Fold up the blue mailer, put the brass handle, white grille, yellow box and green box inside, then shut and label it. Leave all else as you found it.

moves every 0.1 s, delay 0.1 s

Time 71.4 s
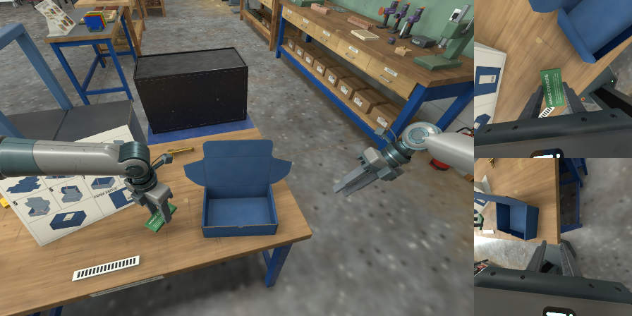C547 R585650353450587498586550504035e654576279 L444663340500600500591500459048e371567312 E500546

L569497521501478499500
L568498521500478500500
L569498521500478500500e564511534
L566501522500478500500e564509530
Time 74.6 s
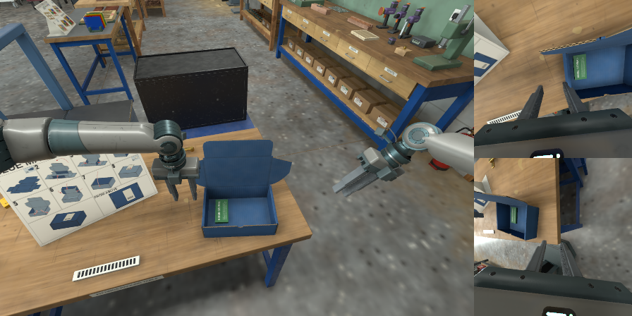C547 R585650353450586498586550504035e654576279 L452657354500600501600500504051e378567317 E500546

L438506529e475497481
L440510533500500500497
L442514536
L446516536
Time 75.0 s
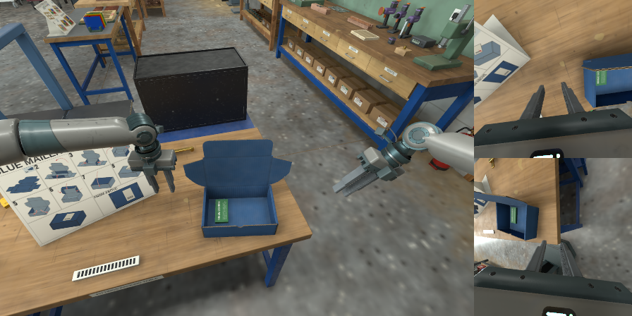C547 R585650353450587498586550504035e655576278 L432660364500600500600500504044e370567311 E500546

L462512526
L478507514
hold
hold
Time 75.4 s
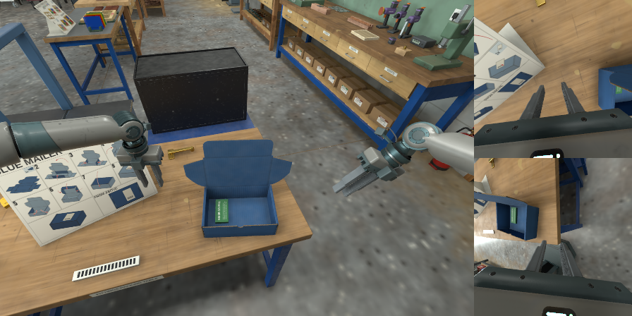C547 R585650353450587498586550504035e655575278 L423663371501600500600500504044e369568310 E500546

hold
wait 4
L499499500
hold
hold
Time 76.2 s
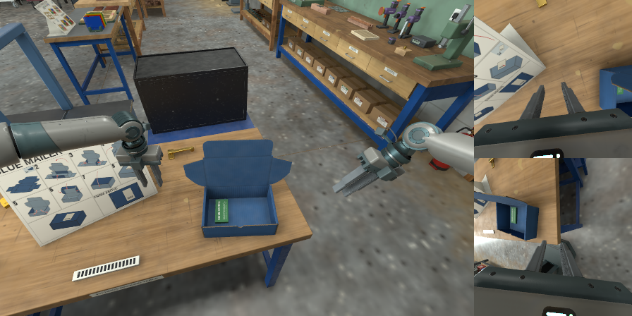C547 R585650353450587498586550504035e655575278 L423663371500600500600500504044e369568310 E500546

hold
hold
B506501496
B516502489
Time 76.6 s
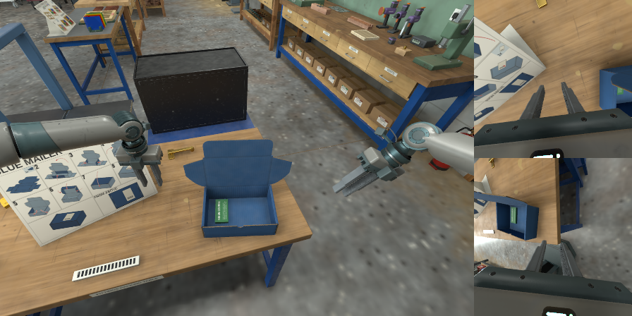C547 R584650354450587498586550504035e654576279 L422663372500600500600500504044e369568311 E500546

B527504481
B536505475
B542506471
B545506469
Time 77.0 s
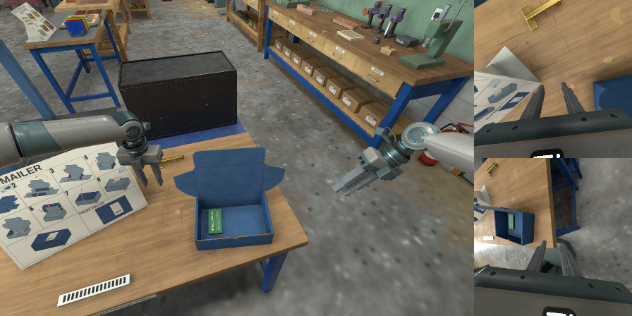C547 R585650354450587498586550504035e654576279 L423664372500600500600500504044e370569311 E500546

B544506468
B540505471
B534504475
B526503481
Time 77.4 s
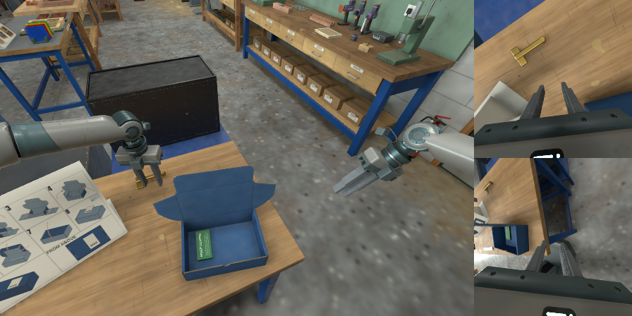C547 R585650353450587498586550504035e655575277 L423664371500600500600500504044e369568309 E500546

B515502489
hold
hold
hold
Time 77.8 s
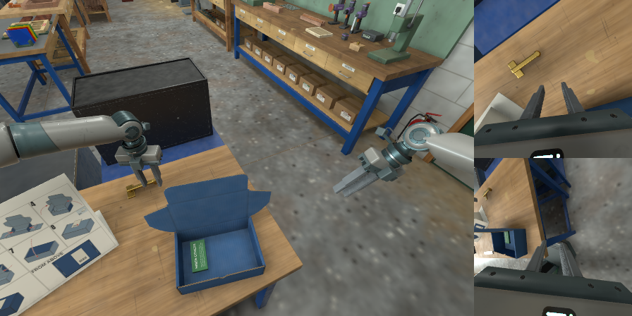C547 R584650352450586498586550504035e655575277 L422664370500600500600500504044e369568309 E500546

hold
hold
hold
hold
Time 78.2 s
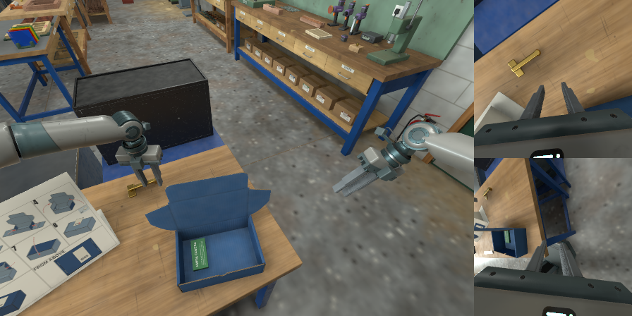C547 R584650353450586498586550504035e654576278 L422664371500600500600500504044e369568310 E500546

hold
hold
L492500504500511500500
L484502510500521500500
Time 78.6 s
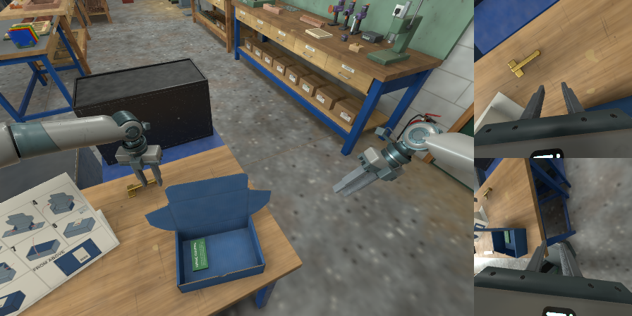C547 R585650353450587498586550504035e655575279 L422663372500600500600500502044e369568310 E500546

L478503514500529500500
L476503515500532500500
R499499499 L475503515500534500500
L475503515501534500500
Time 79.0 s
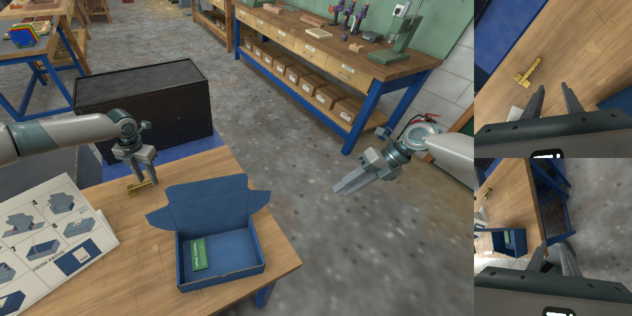C547 R585650353450587498586550504035e655576278 L415665376500600500595500469044e369569310 E500546

L475503515501534500500e504501504
L475503516501534500500e505499505
L475503517500534500500e508501507
L475503517500534500500
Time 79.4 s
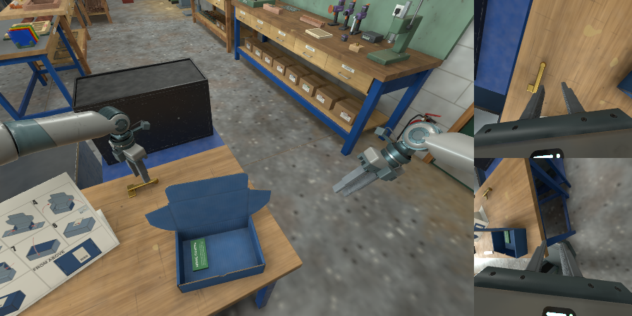C547 R584650353450587498586550504035e655575278 L407666382501600500577499436044e370569310 E500546

L475503516501534501500
L476503514501533501500
L483501510501524500500
L490500505
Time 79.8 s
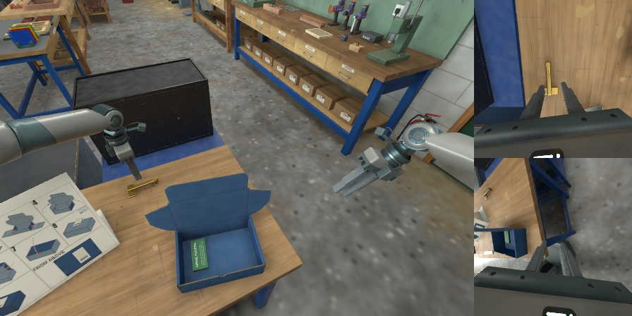C547 R584650353450587498586550504035e655576278 L400667387500600500550500413044e371570311 E500546

hold
hold
hold
hold
L499517501
